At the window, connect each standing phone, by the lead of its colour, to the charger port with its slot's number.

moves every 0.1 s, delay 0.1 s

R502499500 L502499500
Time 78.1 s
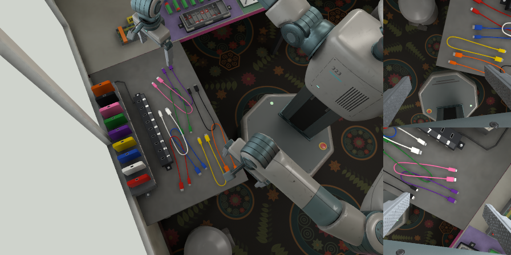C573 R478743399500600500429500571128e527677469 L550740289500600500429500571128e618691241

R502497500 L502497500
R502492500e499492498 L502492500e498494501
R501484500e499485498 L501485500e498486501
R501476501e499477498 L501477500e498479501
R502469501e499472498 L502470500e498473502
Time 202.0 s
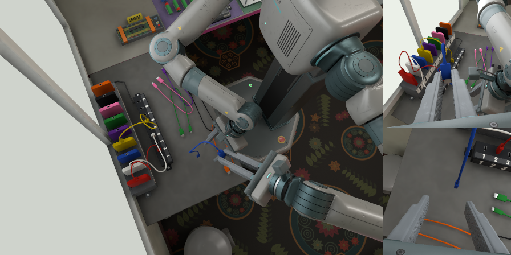C573 R528774311463591479451500587063e491712384 L531705293434557549560500580016e658674240

hold
hold
hold
hold
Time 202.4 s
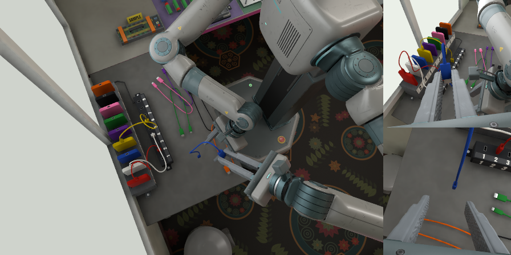C573 R528774311463591479451500587063e491712384 L531705293434557550560500580016e658674240

hold
hold
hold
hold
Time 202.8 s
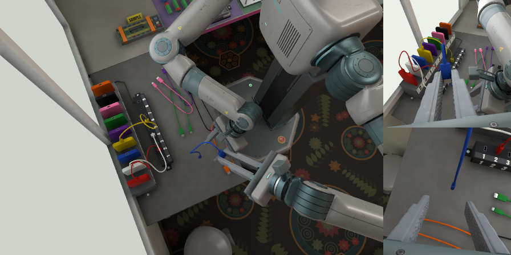C573 R528774311463591479451500587063e491712384 L531705293434557550560500580016e658674240

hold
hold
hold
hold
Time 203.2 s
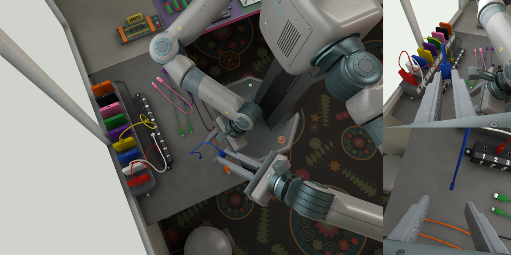C573 R528774311463591479451500587063e491712384 L531705293434557549560500580016e658674240

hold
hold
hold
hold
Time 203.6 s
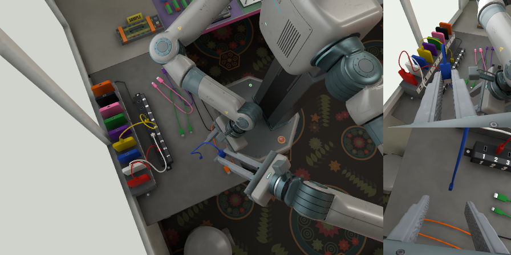C573 R528774311463591479451500587063e491712384 L531705293434557549560500580016e658674240

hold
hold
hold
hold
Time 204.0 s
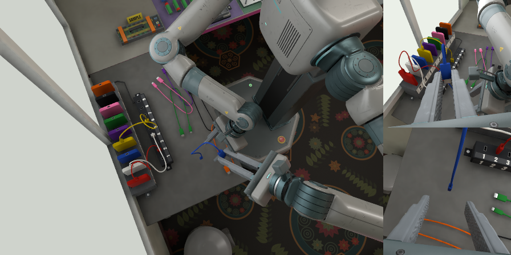C573 R528774311463591479451500587063e491712384 L531705293434557549560500580016e658674240

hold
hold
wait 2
R495508499500500500486
R489518496500500500472
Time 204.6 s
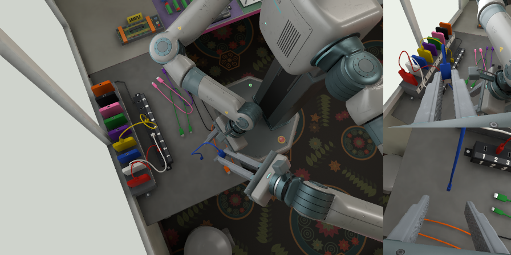C573 R528774311463591479451500587060e491713384 L531705293434557549560500580016e658674240

R483524493
R481523492500500500492
R481517491e499502502
R483511491
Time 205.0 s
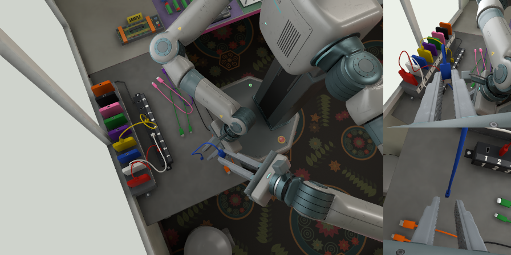C573 R523782308463591480451500587027e491715386 L531705293434557549560500580016e658674240

R488505494
hold
hold
R500499501500500500474
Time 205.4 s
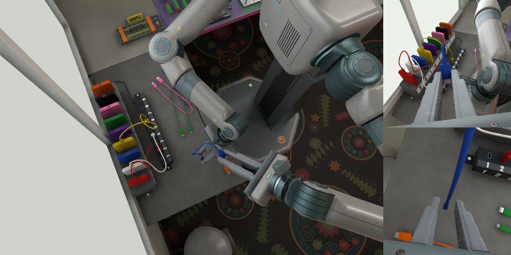C573 R519784306463591480451500587027e491715386 L531705293434557550560500580016e658674240

hold
hold
hold
hold
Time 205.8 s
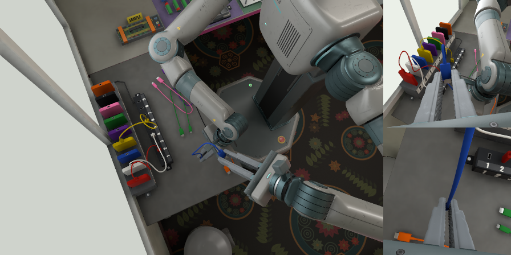C573 R519784306463591480451500587007e491715386 L531705293434557549560500580016e658674240

hold
R496488507500501500500 L492499494
R491475512 L482499485
R484460519500502500500 L470499473
R478450523500503500500e476472516 L461500466
R469446523500504500500e473466519 L456501462
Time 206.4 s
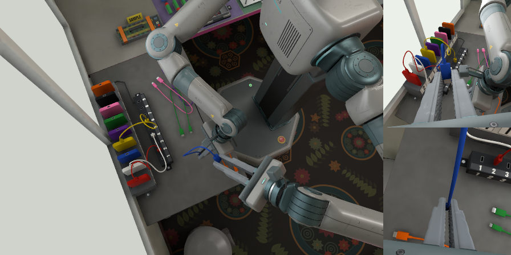C573 R516776310463591480453500588007e485710390 L525705287434557550560500580016e650674238

R463446519 L454503463
R455451514501503500500 L454504466
R449456508501503500500e485479515 L454506469e455499490
R445460505500503500500e480470522 L455507472e455499492
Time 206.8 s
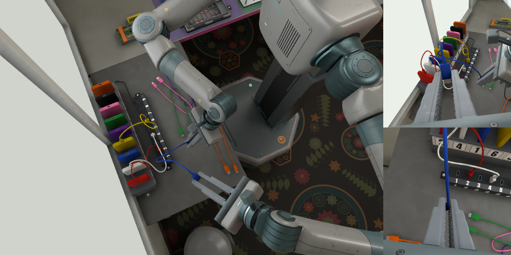C573 R503759316463591482456500590007e477699398 L509707275435557550561499580016e636674234

R442462502500503500500 L456507473e456500493
R441466499 L459507475e458502495
R442471496499502500500 L463508477e461503497
R451479494 L472506481
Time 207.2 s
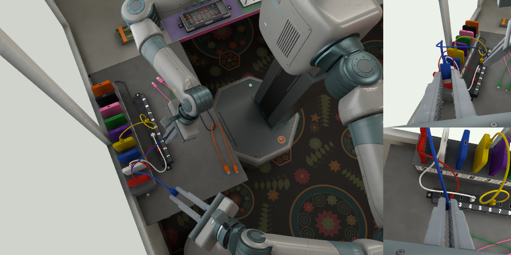C573 R483747316462591483459499591007e471689405 L494710265435557550561499580016e622674232

R462486493 L481505486
R473492494500501501500 L489503491
R477495494 L492503494
R472497492500501500500 L491504493
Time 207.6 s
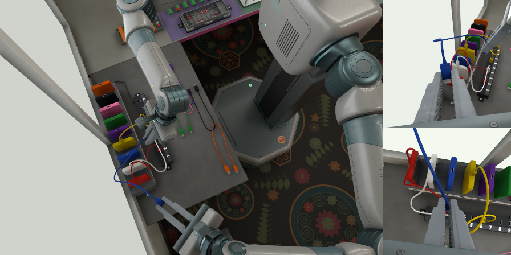C573 R470743314462591484460500592007e470686406 L487712260434557550560500580016e617675232

R465498489 L489506492
R463500487 L489507491
R465503488 L492508492
R471504489 L495508495
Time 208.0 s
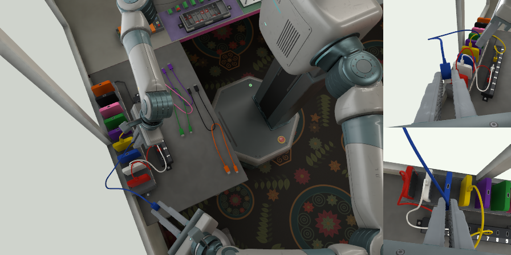C573 R461742311463591484461500592007e470686405 L484714258434557550560500580016e614676232

R477504491 L498507497
R485503494499500501500 L499504499
hold
hold
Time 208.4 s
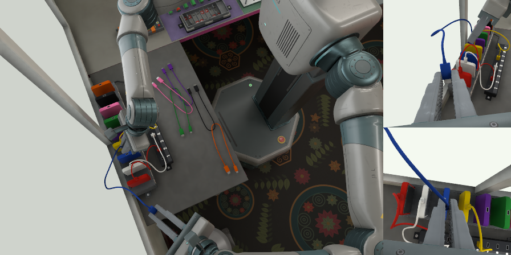C573 R451744307462591484461500592007e471687403 L482717256434556550560500580016e612677232

hold
hold
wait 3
R502498502
L501498502
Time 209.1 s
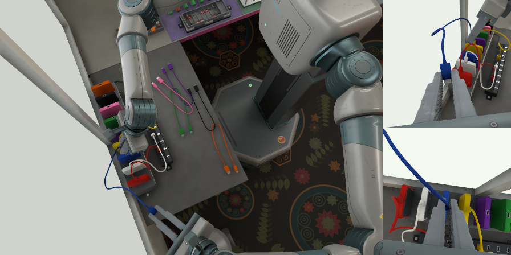C573 R451744307462591484461500592007e471687403 L482717256434557550560500580016e612677232

hold
hold
hold
R500507501e502503496
R499516500e503507495
